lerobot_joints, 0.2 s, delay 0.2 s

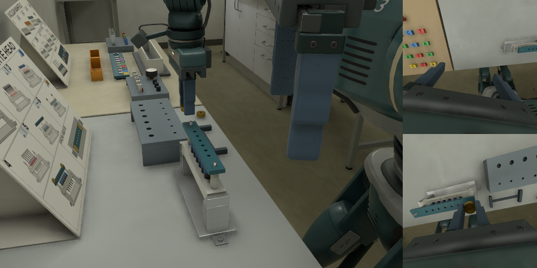R joints 107 24 -101 106 -75 82 -120, 403 -47 172, 0 0 -100, 34 -94 0, 24. L joints 19 119 11 122 131 -100 33, 273 351 341, 0 0 -100, 0 -100 0, 110. Torso joints 409. Base. Camera 325 633 458, 7 -89 -46, -100 -7 0
{"right_j1.pos": 107.3, "right_j2.pos": 23.7, "right_j3.pos": -101.2, "right_j4.pos": 105.6, "right_j5.pos": -75.5, "right_j6.pos": 82.1, "right_j7.pos": -120.4, "right_grip.pos": 22, "left_j1.pos": 19.4, "left_j2.pos": 119.3, "left_j3.pos": 10.7, "left_j4.pos": 121.5, "left_j5.pos": 130.7, "left_j6.pos": -99.5, "left_j7.pos": 32.9, "left_grip.pos": 100, "t1.pos": 409.0, "forward.pos": 0.0, "left.pos": 0.0, "turn_left.pos": 0.0}

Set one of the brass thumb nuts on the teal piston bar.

{"right_j1.pos": 105.9, "right_j2.pos": 24.1, "right_j3.pos": -102.3, "right_j4.pos": 107.4, "right_j5.pos": -77.4, "right_j6.pos": 80.6, "right_j7.pos": -119.0, "right_grip.pos": 0, "left_j1.pos": 19.4, "left_j2.pos": 119.2, "left_j3.pos": 10.7, "left_j4.pos": 121.5, "left_j5.pos": 130.7, "left_j6.pos": -99.5, "left_j7.pos": 32.9, "left_grip.pos": 100, "t1.pos": 409.1, "forward.pos": 0.0, "left.pos": 0.0, "turn_left.pos": 0.0}
